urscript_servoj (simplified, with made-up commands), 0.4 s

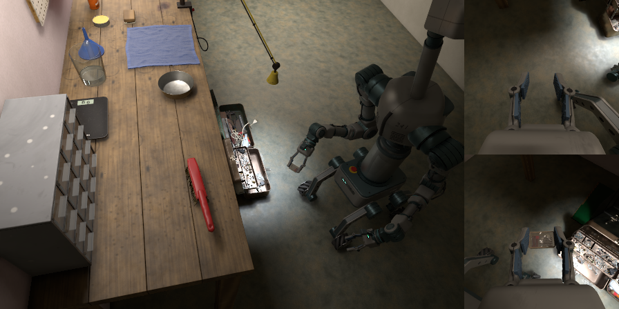R joints 2 -10 2 130 17 -69 142, 457 -143 498, 65 33 -69, 47 -89 2, 45. L joints -9 -2 21 112 45 -56 118, 359 278 357, 58 -30 -76, -47 -88 -1, 46. Torso joints 86. Base. Camera 1196 538 1837, -29 -52 -80, -91 41 6
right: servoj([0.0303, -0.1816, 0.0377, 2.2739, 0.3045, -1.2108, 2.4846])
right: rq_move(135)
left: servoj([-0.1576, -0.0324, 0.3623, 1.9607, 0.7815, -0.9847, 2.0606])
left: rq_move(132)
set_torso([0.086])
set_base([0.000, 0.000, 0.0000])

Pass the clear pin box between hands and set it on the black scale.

right: servoj([-0.0053, -0.1818, 0.0441, 2.2250, 0.2990, -1.2147, 2.4862])
right: rq_move(145)
left: servoj([-0.1864, -0.0451, 0.3696, 1.9229, 0.7542, -1.0066, 2.0579])
set_torso([0.129])
set_base([0.000, 0.000, 0.0001])
